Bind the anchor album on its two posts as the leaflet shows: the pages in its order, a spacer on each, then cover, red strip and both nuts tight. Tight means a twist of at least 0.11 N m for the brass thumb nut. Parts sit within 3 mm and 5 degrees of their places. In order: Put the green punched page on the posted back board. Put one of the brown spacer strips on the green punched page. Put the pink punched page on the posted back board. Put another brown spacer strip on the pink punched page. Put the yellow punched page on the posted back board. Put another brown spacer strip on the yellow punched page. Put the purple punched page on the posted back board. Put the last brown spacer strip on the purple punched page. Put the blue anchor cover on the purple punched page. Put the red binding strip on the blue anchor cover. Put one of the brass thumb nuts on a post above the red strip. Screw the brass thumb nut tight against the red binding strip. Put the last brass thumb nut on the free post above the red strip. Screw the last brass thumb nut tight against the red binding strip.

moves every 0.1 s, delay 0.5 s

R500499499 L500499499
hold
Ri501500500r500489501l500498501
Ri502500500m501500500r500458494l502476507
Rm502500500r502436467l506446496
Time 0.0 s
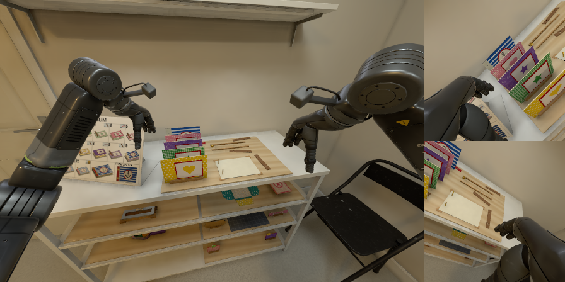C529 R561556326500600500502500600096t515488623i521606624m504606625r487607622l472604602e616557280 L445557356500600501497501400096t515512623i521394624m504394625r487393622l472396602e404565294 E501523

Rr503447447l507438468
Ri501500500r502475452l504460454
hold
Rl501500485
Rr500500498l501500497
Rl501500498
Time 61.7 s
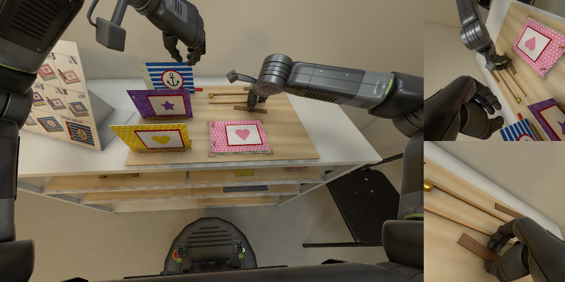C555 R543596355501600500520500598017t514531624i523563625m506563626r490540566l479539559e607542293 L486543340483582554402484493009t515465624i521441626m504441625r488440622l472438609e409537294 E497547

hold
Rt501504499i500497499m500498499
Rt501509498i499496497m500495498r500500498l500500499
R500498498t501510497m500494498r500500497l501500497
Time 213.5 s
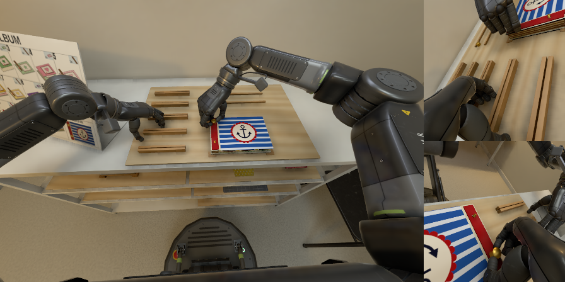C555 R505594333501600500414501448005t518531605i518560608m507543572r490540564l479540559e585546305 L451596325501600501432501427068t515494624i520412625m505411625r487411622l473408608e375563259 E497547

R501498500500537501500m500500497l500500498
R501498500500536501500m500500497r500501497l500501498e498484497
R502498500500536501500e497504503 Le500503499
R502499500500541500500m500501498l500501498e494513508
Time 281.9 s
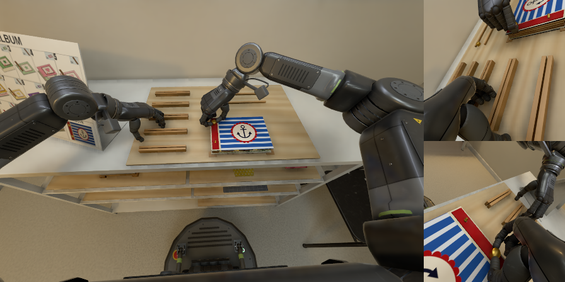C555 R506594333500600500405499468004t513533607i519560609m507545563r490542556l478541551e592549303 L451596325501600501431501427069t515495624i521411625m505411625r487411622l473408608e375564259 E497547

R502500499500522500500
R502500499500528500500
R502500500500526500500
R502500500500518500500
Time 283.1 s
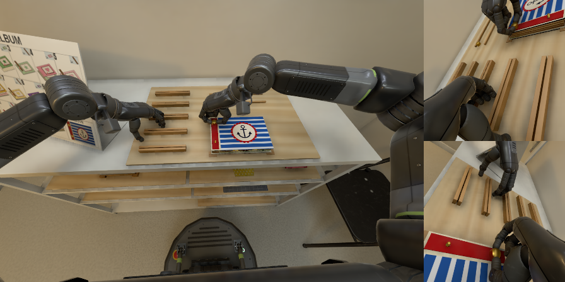C555 R506594332499600500404499529004t511534607i519560609m507545563r490543555l478542551e601542298 L451596325501600501431501427069t515495624i521411625m505411625r487411622l473408608e375564259 E497547

R504500503500519500500
R505500503500509500500
R505500504
hold
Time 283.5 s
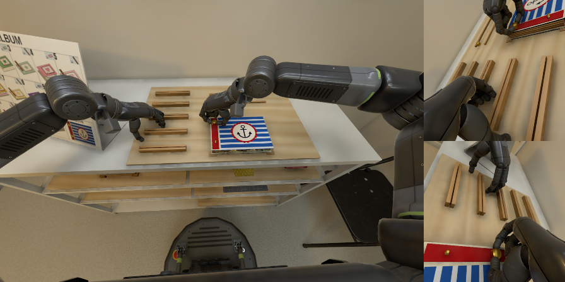C555 R506594332499600500411499546005t514533607i519560609m507545563r490543555l478542551e602540297 L451596325501600501431501427069t515494624i521411625m505410625r487411622l473408608e375564259 E497547

hold
Rt503512494i502489494
Rt499500500i500499500
Rt500499500i500501500
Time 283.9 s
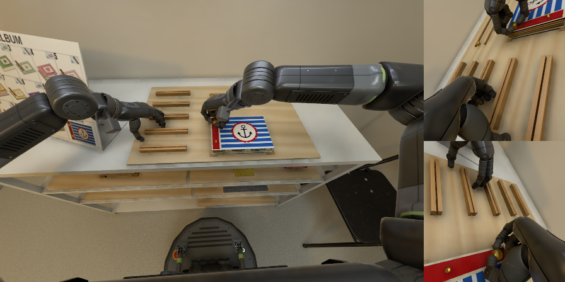C555 R506594332499600500422499562004t519533607i518559609m507545563r490543555l478542551e601536297 L451596325501600501431501427068t516494624i521411625m505410625r487411622l473408608e375564259 E497547

Rt500498500i500502500
Rt500497500i499503500
Rt500496500i499504500
Rt499492501i498510500m500499504r500498504l500499503
Rt499495500i499507499m500499506r500497506l501499504
Rt498497499r500498507l501499506
Rt499500499i500500499m500500506r500499506l501499505
Rm500500506r500500502l500499502
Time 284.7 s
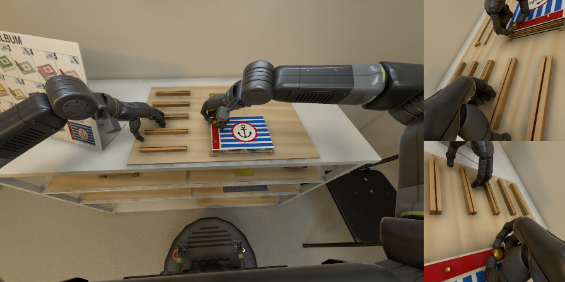C555 R507594332500600501423500563008t519531607i518562609m507545563r490543556l478542551e601536297 L451596325501600501431501427068t516494624i521411625m505410625r487411622l473408608e375564259 E497547

Ri500499500r500500502l500500502
Rr500500502l500500502
hold
R500499499
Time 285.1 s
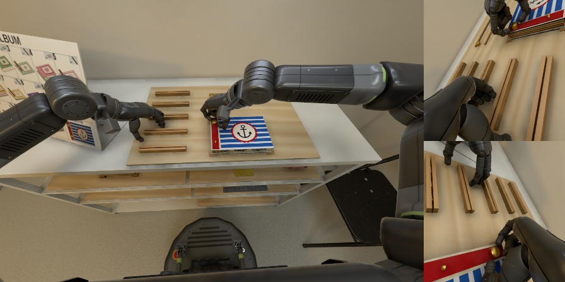C555 R507594333500600501423500563017t518525607i517569608m507544568r490541562l479540555e601536297 L451596325501600501431501427068t516495624i521412625m505411625r487411622l473408608e375564259 E497547

hold
hold
R500499498m500500501
hold
hold
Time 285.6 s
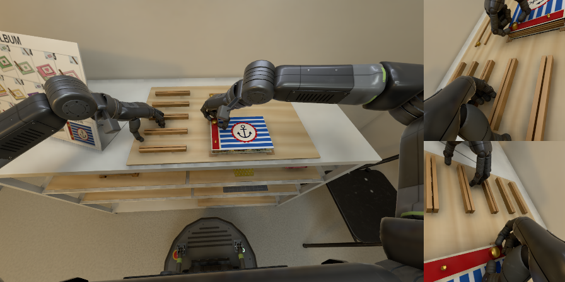C555 R507594332500600500423500563016t518525607i517568608m507544574r490541566l478540559e601536297 L451596325501600501431501427068t516495624i521412625m505411625r487411622l473408608e375564259 E497547

hold
R500489499
R500480502500499500500
R498478515500494500500
R498485531500488500500
R497493545500483500500
R498498554500480500500
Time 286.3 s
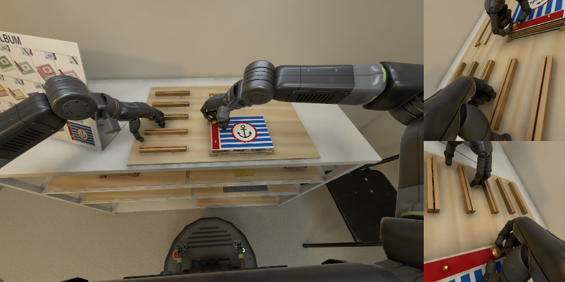C555 R507594332500600501423500563016t518525607i517568608m507544574r490541566l478540559e601536297 L451596325501600501431501427068t516495624i521412625m505411625r487411622l473408608e375564259 E497547

R498502557500479500500e466519519
R498503556501480500500e459518519
R498503549501482500500e455516517
R498505541501484500500e453513514
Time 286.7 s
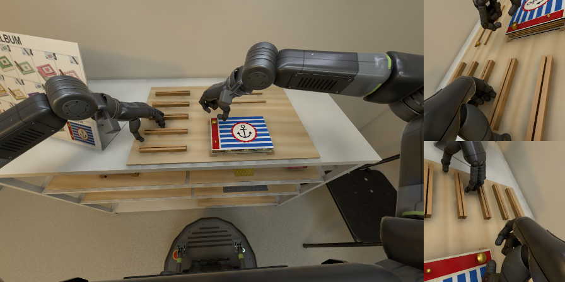C555 R506587338500600500418500557016t518525607i517568608m507544574r490541566l478540559e599535298 L451596325501600501431501427068t516494624i521412625m505411625r487411622l473408608e375564259 E497547

R499506536501486500500
R500510527502489500500
R501513518501493500500
R502509509
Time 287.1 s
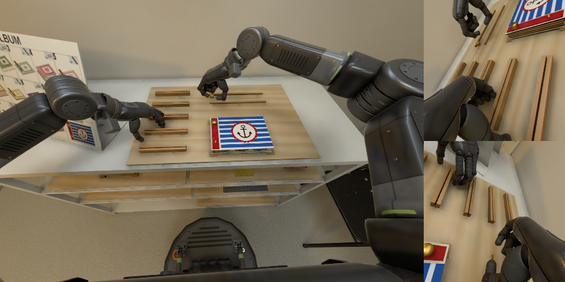C555 R505588361500600499405500532016t518525607i517568608m507544574r490541566l478540559e586542305 L451596325501600501431501427068t516495624i521412625m505411625r487411622l473408608e375564259 E497547

hold
hold
hold
hold
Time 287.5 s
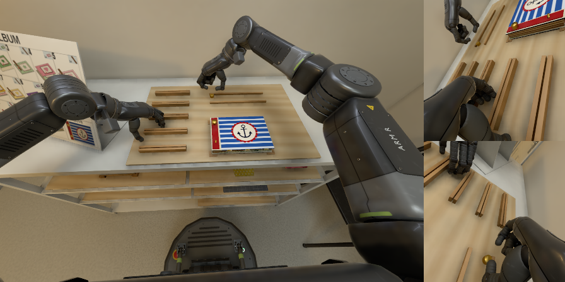C555 R504590376500600500401500512016t518525607i517568608m507544574r490541566l478540559e567547309 L451596324501600501431501427068t516495624i521412625m505411625r487411622l473408608e375563259 E497547

hold
hold
hold
R500505498
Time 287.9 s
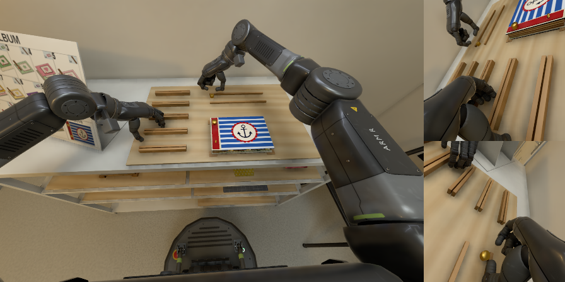C555 R504593378500600500400500509016t518525607i517568608m507544574r490541566l478540559e562548310 L451596324501600501431501427068t516495624i521412625m505411625r487411622l473408608e375563259 E497547

R500512497
R501514498
R501511499
R501510499
R501509499
R501505499
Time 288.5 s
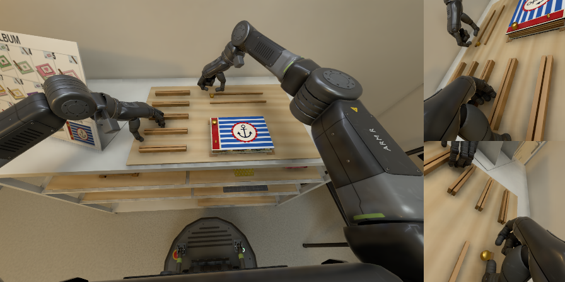C555 R504595378500600500400500509016t518525607i517568608m507544574r490541566l478540559e562548310 L451596324501600501431501427068t516495624i521412625m505411625r487411622l473408608e375563259 E497547

hold
hold
hold
Rt500505500i501495500
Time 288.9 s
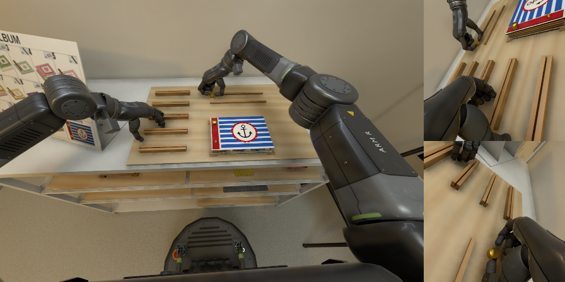C555 R504600378500600500400500509016t518525607i517568608m507544574r490541566l478540559e563551310 L451596324501600501431501427068t516495624i521412625m505411625r487411622l473408608e375563259 E497547

hold
Ri501495500
Ri500495500
Rt500501499i500495500
Rt500502500i500495500
Rt500500499i500499500
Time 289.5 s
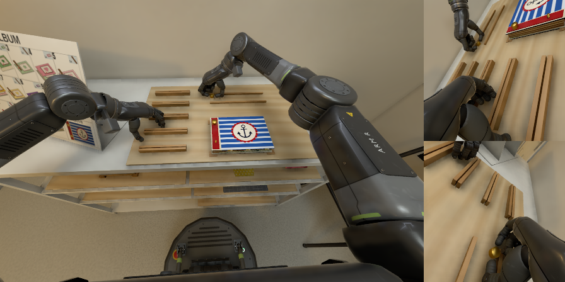C555 R504601378500600500400500509015t518526607i517568608m507544574r490541566l478540559e563552310 L451596324501600501431501427068t516495624i521412625m505411625r487411622l473408608e375563259 E497547

Rt500502499i500498499m500500499r500500499
Rt501505497i501495497m500500497r500500497l501500498
Rt501507497i502493496
Rm500500497r500500497l501500497
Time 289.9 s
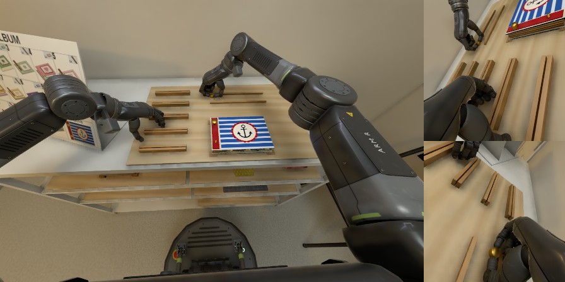C555 R504601378500600500400500509007t518530607i518561608m507544574r490541566l478540559e563552310 L451596324501600501431501427068t516495624i521412625m505411625r487411622l473408608e375563259 E497547

Rt500507497i501492496m500500497r500500497
Rm500500497l500500498
Ri501491496m500500497r500500497l500500498
Rm500500497l500500498
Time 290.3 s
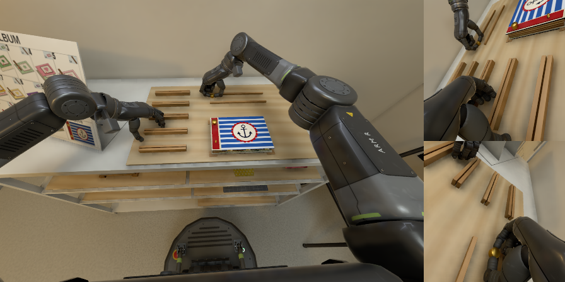C555 R504601378500600500400500509006t518531606i518560608m507544573r490541565l479540559e563552310 L451596324501600501431501427068t516495624i521412625m505411625r487411622l473408608e375563259 E497547

R501497500t501506497m500500497r500500497l500501498
R501491500
R501482498500499500500m500500497r500501498l500501498
R501469491500494500500
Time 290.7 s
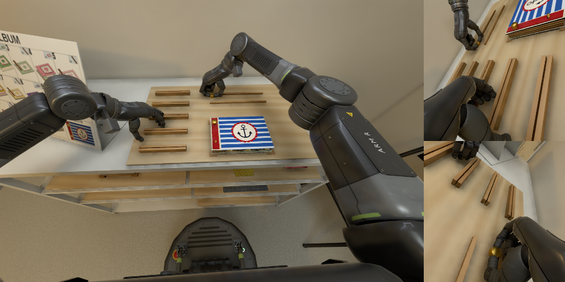C555 R504601378500600500400500509005t518532606i518560608m507544569r490540561l479540556e563552310 L451596324501600501431501427068t516495624i521412625m505411625r487411622l473408608e375563259 E497547

R502462480500488500500e510480499
R502470462500477500500t500506497m500501498r499501499l500501499e519486498
R503484446500466500500e524496496
R503493437500460500500e522503497
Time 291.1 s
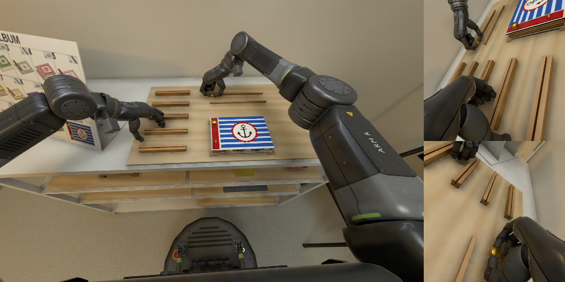C555 R505600378500600500400500510005t518532606i518560608m507544566r491540558l479540553e563552310 L451596324501600501431501427068t516495624i521412625m505411625r487411622l473408608e375563259 E497547

R504495436500459500500r500501499e518503497
R503498436499459500500e511504498
R502499438498459500500e505504499
R503501440498459500500e502505500
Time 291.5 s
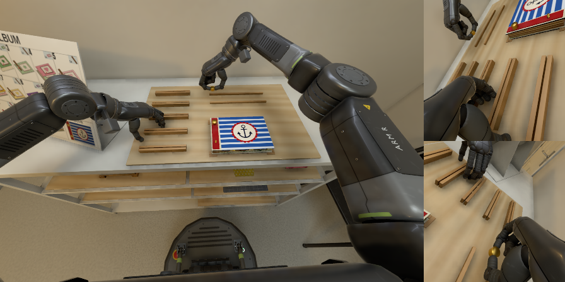C555 R505587370500600501400500493005t518532606i518560608m507544564r490541557l478541552e568546309 L451596324501600501431501427068t516495624i521412625m505411625r487411622l473408608e375564259 E497547

R504503442499460499500e500506500
R504504444499462499500e497506501
R502505450499466500500e495505501
R501509467499477500500
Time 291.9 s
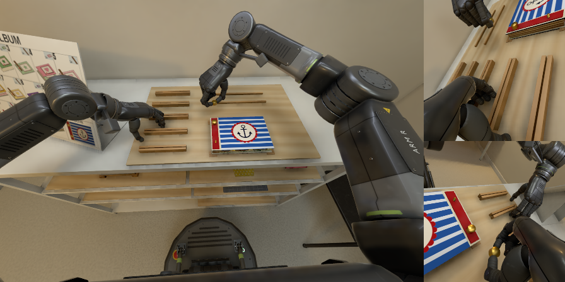C555 R505586345500600502420501440005t518532606i518560608m507545562r490542556l478542551e576547308 L451596325501600501431501427068t516495624i521412625m505411625r487411622l473408608e375564259 E497547

R500512484499489500500
R500510495
hold
hold
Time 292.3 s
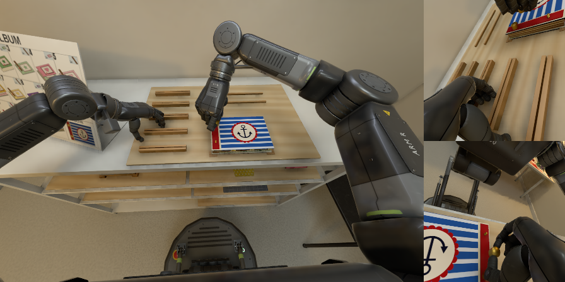C555 R506586322500600501463501407005t518532606i518560608m507545562r490542556l478542551e577548308 L451596325501600501431501427068t516495624i521412625m505411625r487411622l473408608e375564259 E497547

hold
R500499498
R499500498
R498500498
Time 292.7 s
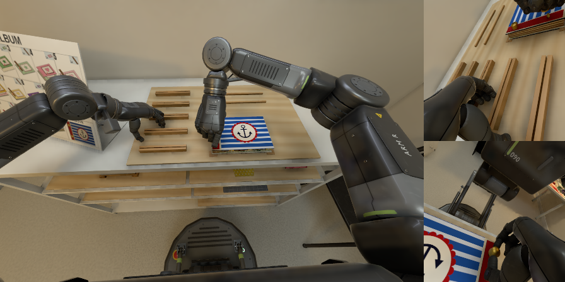C555 R506591313500600500484500401005t518532606i518560608m507545562r490542556l478542551e576551308 L451596325501600501431501427068t516495624i521412625m505411625r487411622l473408608e375564259 E497547

R499500498
R500500498
hold
hold
hold
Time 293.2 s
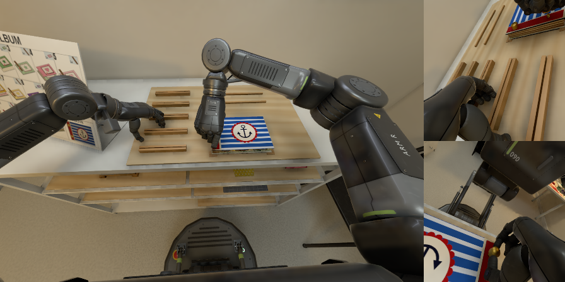C555 R505591313500600500483500401005t518532606i518560608m507545562r490542556l478542551e576551308 L451596325501600501431501427068t516495624i521412625m505411625r487411622l473408608e375564259 E497547

R500500500
R500502500
R501503499
R501504499
R501504499
R500504500
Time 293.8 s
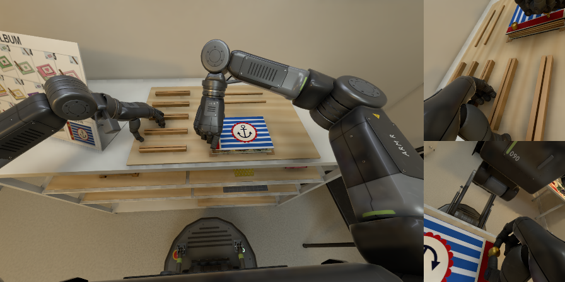C555 R505591312500600500483500401005t518532606i518560608m507545562r490542556l478542551e576551308 L451596325501600501431501427068t516495624i521412625m505411625r487411622l473408608e375564259 E497547

hold
hold
hold
R501499500500507500500
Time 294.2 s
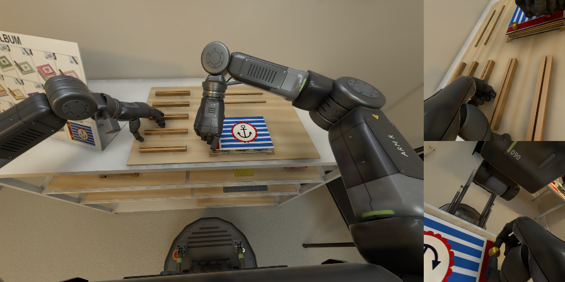C555 R505592312500600500483500401005t518532606i518560608m507545562r490542556l478542551e576552308 L451596325501600501431501427068t516495624i521412625m505411625r487411622l473408608e375564259 E497547

R501500500500517500500
R501500500500529500500e526500493
R501499500500539500500
R502499500500546500500
